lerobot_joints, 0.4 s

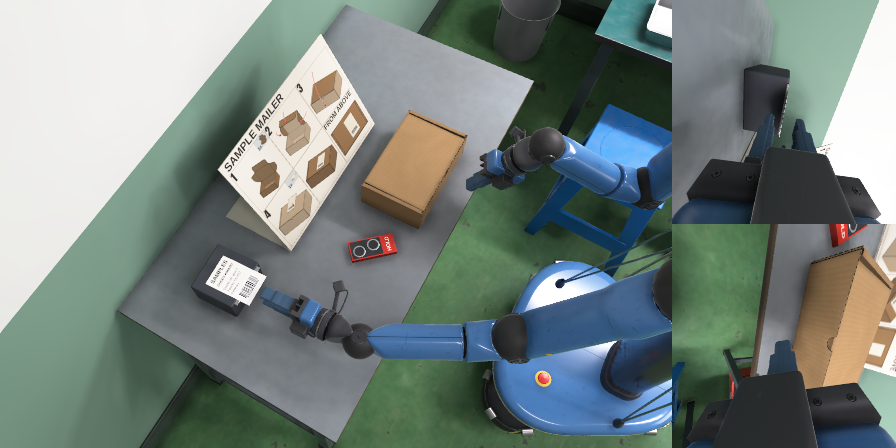R joints -26 3 124 -1 -93 -90, 494 -17 857, 51 24 -82, 74 35 57, 0. L joints 28 29 59 90 -25 -2, 763 469 877, 100 4 -4, 4 -1 100, 29. Torso joints 574. Base. Camera 375 766 2180, 24 -36 -90, -87 -50 -3
{"right_j1.pos": -25.8, "right_j2.pos": 3.3, "right_j3.pos": 124.1, "right_j4.pos": -0.5, "right_j5.pos": -92.8, "right_j6.pos": -89.7, "right_grip.pos": 0, "left_j1.pos": 27.9, "left_j2.pos": 28.5, "left_j3.pos": 58.9, "left_j4.pos": 90.5, "left_j5.pos": -25.4, "left_j6.pos": -2.1, "left_grip.pos": 31, "t1.pos": 574.0, "forward.pos": 0.0, "left.pos": 0.0, "turn_left.pos": 0.0}

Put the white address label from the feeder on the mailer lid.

{"right_j1.pos": -25.9, "right_j2.pos": 3.3, "right_j3.pos": 124.1, "right_j4.pos": -0.6, "right_j5.pos": -92.8, "right_j6.pos": -89.6, "right_grip.pos": 0, "left_j1.pos": 26.2, "left_j2.pos": 35.8, "left_j3.pos": 46.2, "left_j4.pos": 103.4, "left_j5.pos": -24.5, "left_j6.pos": -15.1, "left_grip.pos": 31, "t1.pos": 574.0, "forward.pos": 0.0, "left.pos": 0.0, "turn_left.pos": 0.0}
